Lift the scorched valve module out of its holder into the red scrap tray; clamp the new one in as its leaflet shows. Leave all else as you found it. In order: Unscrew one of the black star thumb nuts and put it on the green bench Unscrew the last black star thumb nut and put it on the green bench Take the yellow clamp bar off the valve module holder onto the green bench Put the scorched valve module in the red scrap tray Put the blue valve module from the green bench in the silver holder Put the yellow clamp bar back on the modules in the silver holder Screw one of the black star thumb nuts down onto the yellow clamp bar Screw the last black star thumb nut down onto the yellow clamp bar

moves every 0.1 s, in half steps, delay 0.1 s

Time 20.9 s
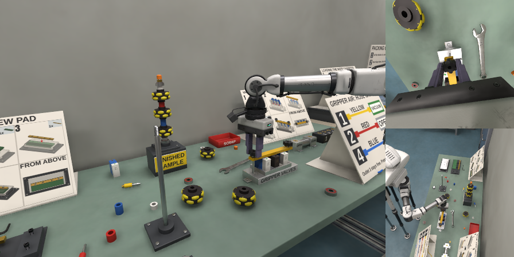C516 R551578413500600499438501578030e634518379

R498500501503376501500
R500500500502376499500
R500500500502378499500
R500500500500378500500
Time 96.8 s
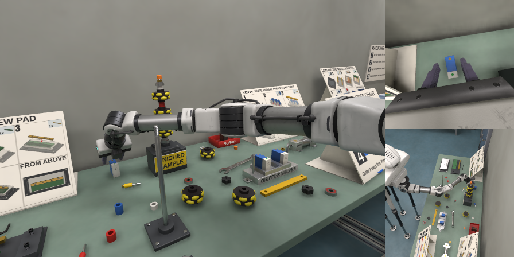C516 R420589436463575555583500556050e529538383

R500518500
hold
hold
R500500500500502500460
R500500500500502500460
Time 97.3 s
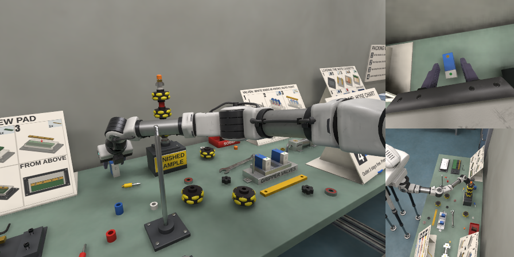C516 R421593435463575555583500556050e529540382

R500500500500500500460
hold
R500500500500500500460
hold
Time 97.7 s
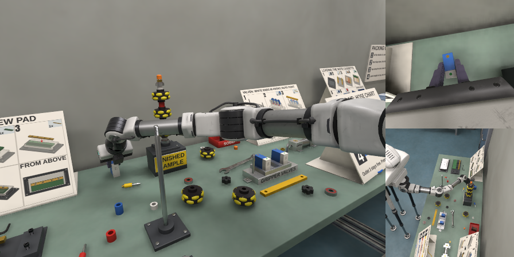C516 R421593436464575555583500555023e529540382

hold
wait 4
R500484500
R500464500
R500436500
